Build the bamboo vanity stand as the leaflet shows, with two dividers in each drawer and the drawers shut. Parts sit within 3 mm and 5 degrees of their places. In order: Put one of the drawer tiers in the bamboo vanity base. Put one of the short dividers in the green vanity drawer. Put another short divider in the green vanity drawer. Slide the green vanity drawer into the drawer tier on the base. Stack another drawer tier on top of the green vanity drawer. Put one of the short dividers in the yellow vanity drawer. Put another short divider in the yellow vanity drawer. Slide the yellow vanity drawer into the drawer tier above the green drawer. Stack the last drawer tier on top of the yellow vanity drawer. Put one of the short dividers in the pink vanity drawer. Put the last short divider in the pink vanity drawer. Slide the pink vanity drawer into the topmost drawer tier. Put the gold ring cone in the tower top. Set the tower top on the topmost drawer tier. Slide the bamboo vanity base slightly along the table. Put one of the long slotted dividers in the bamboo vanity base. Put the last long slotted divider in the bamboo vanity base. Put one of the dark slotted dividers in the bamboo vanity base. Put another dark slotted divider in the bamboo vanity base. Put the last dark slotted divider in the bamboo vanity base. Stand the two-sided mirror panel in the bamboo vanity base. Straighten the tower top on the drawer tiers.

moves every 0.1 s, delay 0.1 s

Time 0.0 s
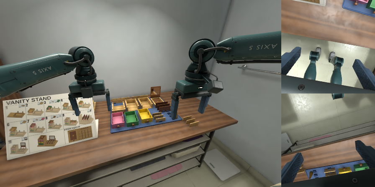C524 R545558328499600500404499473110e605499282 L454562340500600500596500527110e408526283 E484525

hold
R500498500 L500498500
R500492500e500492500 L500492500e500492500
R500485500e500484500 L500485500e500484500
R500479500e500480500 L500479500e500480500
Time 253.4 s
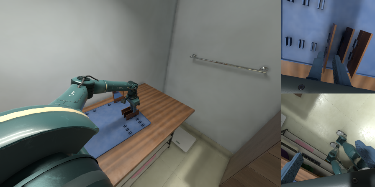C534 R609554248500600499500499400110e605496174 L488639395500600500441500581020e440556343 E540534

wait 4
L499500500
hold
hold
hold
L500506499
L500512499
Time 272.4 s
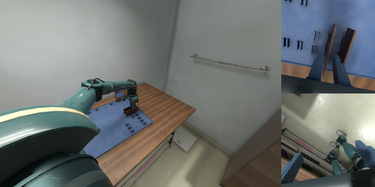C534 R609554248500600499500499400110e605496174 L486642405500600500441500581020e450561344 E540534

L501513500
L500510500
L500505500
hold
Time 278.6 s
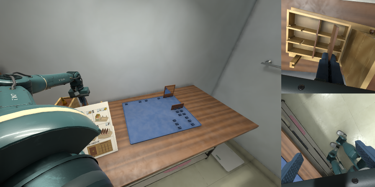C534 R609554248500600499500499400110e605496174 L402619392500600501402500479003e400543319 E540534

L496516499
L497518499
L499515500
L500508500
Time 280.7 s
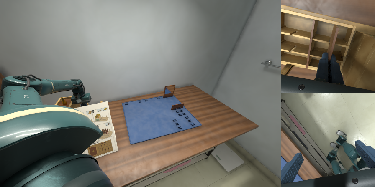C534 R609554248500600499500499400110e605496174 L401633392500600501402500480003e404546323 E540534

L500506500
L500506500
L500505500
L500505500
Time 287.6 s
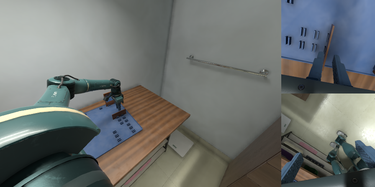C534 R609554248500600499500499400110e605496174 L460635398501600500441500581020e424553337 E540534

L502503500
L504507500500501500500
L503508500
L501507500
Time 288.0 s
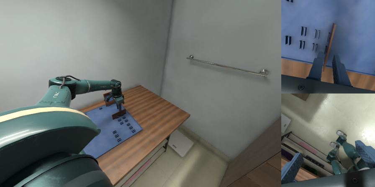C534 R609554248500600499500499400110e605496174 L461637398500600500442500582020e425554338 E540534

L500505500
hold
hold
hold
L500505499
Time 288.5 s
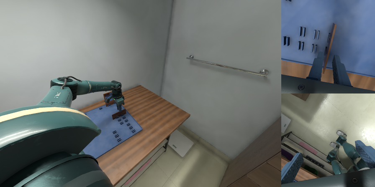C534 R609554248500600499500499400110e605496174 L461639398500600500442500582020e425555338 E540534

L499511499
L499514499
L499514500
L500513500
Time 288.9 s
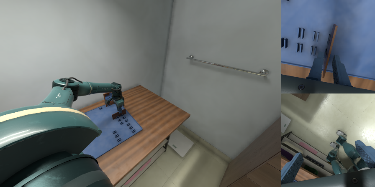C534 R609554248500600499500499400110e605496174 L461644397500600500442500581020e427557338 E540534

L500510500
L500506500
hold
hold
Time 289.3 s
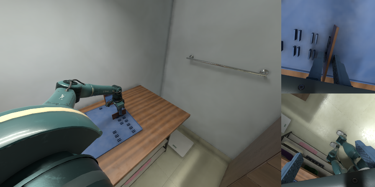C534 R609554248500600499500499400110e605496174 L461647397500600500442500582020e428558338 E540534

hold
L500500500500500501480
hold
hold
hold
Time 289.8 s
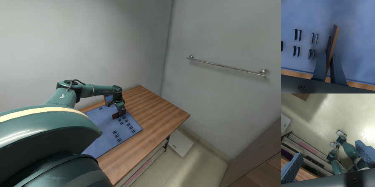C534 R609554248500600499500499400110e605496174 L461647397500600500442500581004e428558339 E540534

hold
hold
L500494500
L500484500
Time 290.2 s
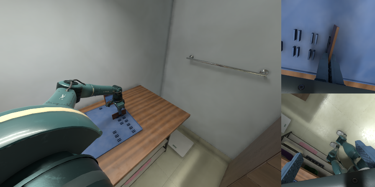C534 R609554248500600499500499400110e605496174 L461646397500600500442500582003e428558338 E540534

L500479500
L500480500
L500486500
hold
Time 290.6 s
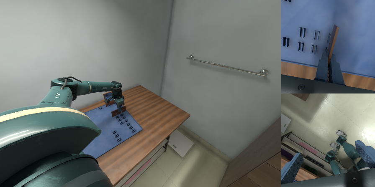C534 R609554248500600499500499400110e605496174 L461638397500600500442500581004e425554338 E540534

hold
hold
B499500501
B491500511
L500499500 B477500528
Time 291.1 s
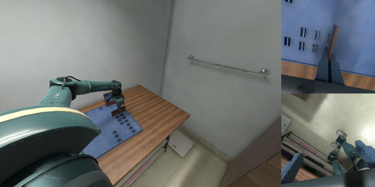C534 R609554248500600499500499400110e604496174 L461638397500600500442500582003e423554336 E540534

B464500544
B459500550
B463500546
B475500531
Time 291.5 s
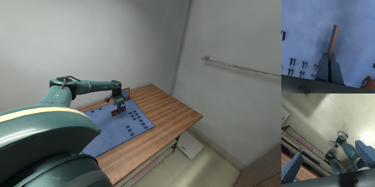C533 R609553248500600499500499400110e605496174 L461638397500600500442500581003e422554335 E540534

L502501501500500500500 B489501514
B493505512
B486513525
B476521539
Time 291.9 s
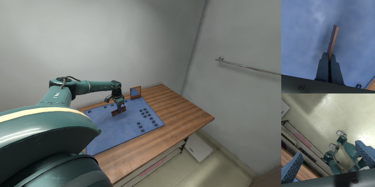C534 R609554248499600499500499400110e603496175 L460638397500600500442500582003e420554336 E540534

B470524546
B471523544
B477518535
B488509519
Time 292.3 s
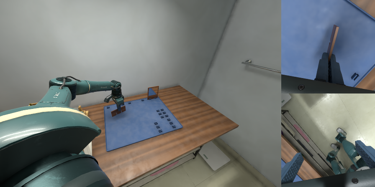C534 R609553248500600499500499400110e605496175 L461638397500600500442500581003e423554336 E540534

hold
hold
hold
L499500500
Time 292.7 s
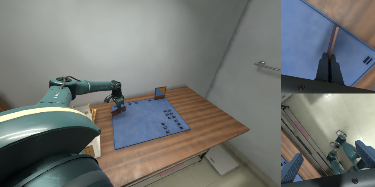C534 R609554248500600499500499400110e604496174 L461638397500600500442500581003e424554338 E540534

hold
hold
hold
hold
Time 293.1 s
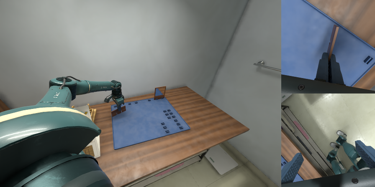C534 R609554248500600499500499400110e605496174 L461638397500600500442500581003e424554338 E540534

L498499500500499500500
L492494499500496500500
L484489497500491500500
L469485495500484500500
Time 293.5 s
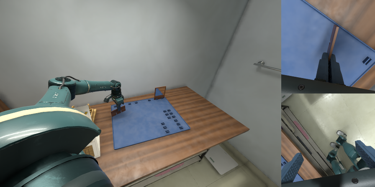C534 R609554248500600499500499400110e605496174 L458636397500600500438500579003e421553336 E540534

L457484493500478500500
L450483492500474500500
L448482491500472500500
L447481491500472500500
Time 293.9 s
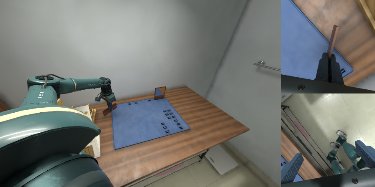C534 R609554248500600499500499400110e605496174 L439629394500600501415500553003e409548327 E540534

L447482492500472500500
L446484492499472500500
L446487491499472500500
L449492492500473500500
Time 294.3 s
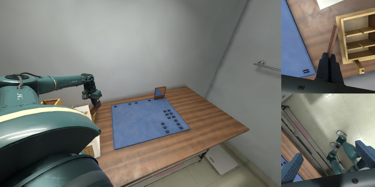C534 R609554248500600499500499400110e605496174 L415621391500600500401500512003e401543319 E540534

L455498493500476501500
L469508495500484501500
L483516498500492500500
L494516499500497500500
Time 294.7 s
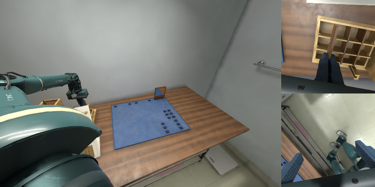C533 R609554248500600499500499400110e605496174 L398622388500600500402500481003e399542317 E540534

L499511500
L500506500
L500502500
hold
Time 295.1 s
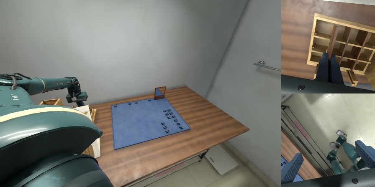C534 R609554248500600499500499400110e605496174 L397627388500600500402500479003e400543318 E540534

hold
hold
hold
L501500500
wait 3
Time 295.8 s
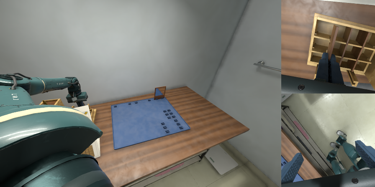C534 R609554248500600499500499400110e605496174 L398627388500600500402500480003e400543318 E540534

hold
L500502500499500500500
L500504500498500499500
L500505500
L500505500
L500505500
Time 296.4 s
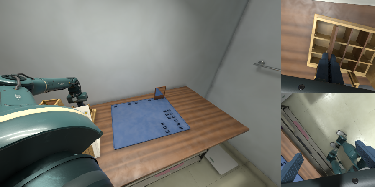C534 R609554248500600499500499400110e605496174 L398628388501600499402501480003e401544319 E540534

L500505500
L500505500
L500505500
L500505500
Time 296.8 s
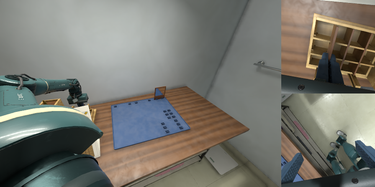C534 R609554248500600499500499400110e605496174 L398631388501600499402501480003e402544320 E540534

L500505500
L500505500
L500505500
L500505500
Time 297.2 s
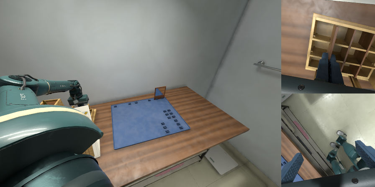C534 R609554248500600499500499400110e605496174 L398633388501600499402500480003e402545321 E540534

L500505500
L500506500
L500506500
L500505500
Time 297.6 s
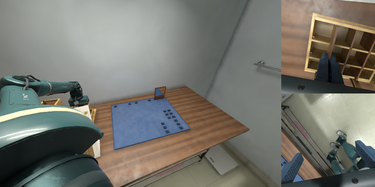C534 R609554248500600499500499400110e605496174 L398635388501600499402500480003e403546322 E540534

L500505500
L500505500
L500505500
L500505500
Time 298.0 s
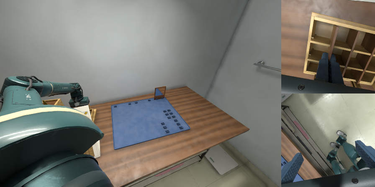C534 R609554248500600499500499400110e605496174 L398638388501600499402500480003e404547323 E540534

L500505500
L500505500
L499505500
L500505500
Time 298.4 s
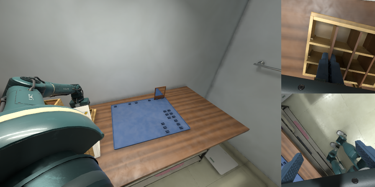C534 R609554248500600499500499400110e605496174 L398640388501600499402500480003e405548324 E540534

L500505500
L500505500
L500504500
L500502500
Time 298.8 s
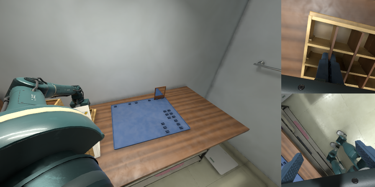C534 R609554248500600499500499400110e605496174 L398642388501600499402501480003e406549324 E540534

L500500500
hold
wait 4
L500500500500500500519
hold
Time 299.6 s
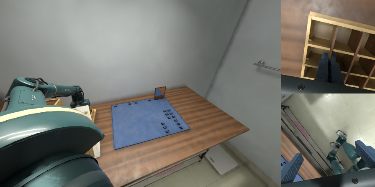C534 R609554248500600499500499400110e605496174 L398642388501600499402500480004e406549324 E540534

hold
hold
hold
hold
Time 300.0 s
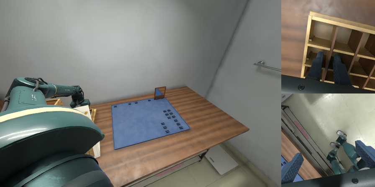C534 R609554248500600499500499400110e605496174 L398642388501600499402500480022e406549324 E540534

L500496500
L500486500
L502474503500505500500
L504463508500515500500
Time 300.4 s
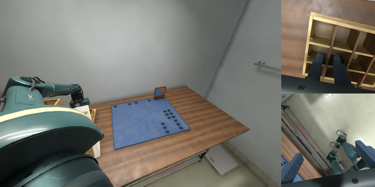C534 R609554248500600499500499400110e605496174 L398636388501600499402500483022e404546322 E540534

L506457515500525500500
L508458521501534500500
L510462525501541500500
L510464525500542500500
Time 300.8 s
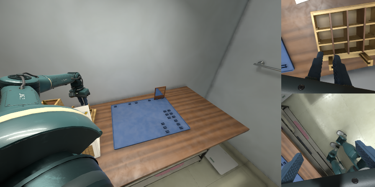C533 R609554248500600499500499400110e605496174 L401618397500600500405500532022e405545324 E540534

L509467523500539500500
L508472520500533500500
L507477516500527500500
L505484512501519500500
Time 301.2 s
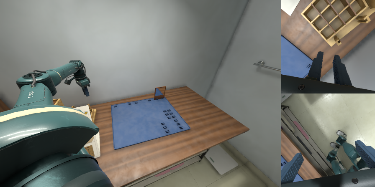C534 R609554248500600499500499400110e605496174 L405605405500600500433501574022e413546331 E540534

L503490507501512500500
L501496503
L500499501500501500500
hold
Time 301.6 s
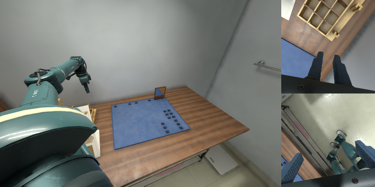C534 R609554248500600499500499400110e605496174 L406602407500600500441500581022e415546332 E540534

hold
B502499499
B510494493
B523486484
B535478475
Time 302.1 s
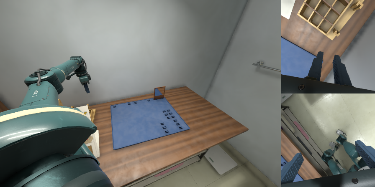C533 R609553248500600500500500400110e608496174 L406602407501600500441500581022e419546334 E540534

B543472469
B547470466
B547470467
B542473470
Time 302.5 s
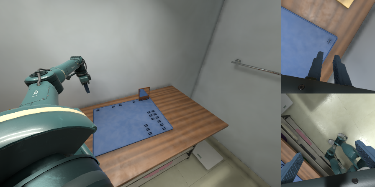C534 R609554248500600499500499400110e607496173 L406602407500600500441500581022e419546334 E540534

B533479476
B522486484
B510494493
B508499495
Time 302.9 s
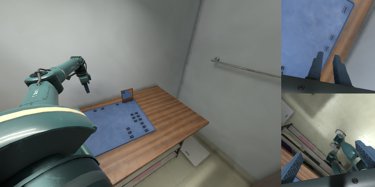C534 R609554248499600499500499400110e604496174 L406602407500600500441500581022e415546333 E540534

B518499489
B533495479
B546493472
B554491468
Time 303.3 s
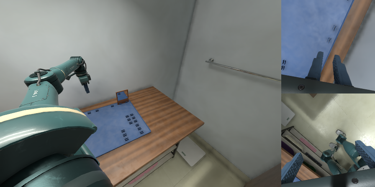C533 R609553248500600500500500400110e607496174 L406602407501600500441500581022e419546336 E540534

B556491467
B554491468
B546493472
B535495479
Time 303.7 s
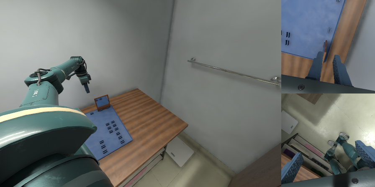C534 R609554248500600499500499400110e606496174 L406602407500600500441500581022e418546335 E540534

B521497487
hold
hold
hold
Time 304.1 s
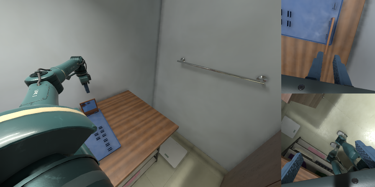C534 R609554248499600499500499400110e604496173 L406602407500600500441500581022e415546332 E540534

hold
hold
hold
hold
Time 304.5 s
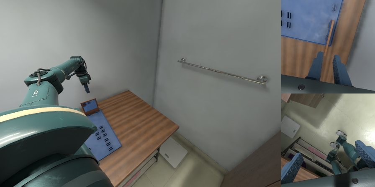C534 R609554248500600499500499400110e605496174 L406602407500600500441500581022e415546332 E540534

hold
hold
R500501500 L500501500
R500507500e500507500 L500507500e500507500
R500515500e500516500 L500515500e500515500
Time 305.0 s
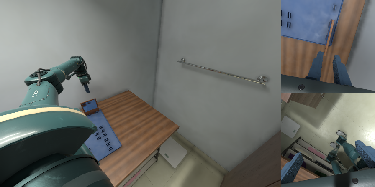C533 R609554248500600500500500400110e605496174 L406602407500600500441500581022e415546333 E540534

R500521500e500521500 L500521500e500521500
R500522500e500521500 L500522500e500522500
R500519500e500520500 L500519500e500520500
R500513500e500515500 L500513500e500515500
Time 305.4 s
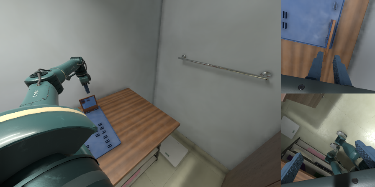C534 R609554248500600499500499400110e605496174 L406602407500600500441500581022e415546332 E540534

Re499507500
hold
L500500500
hold
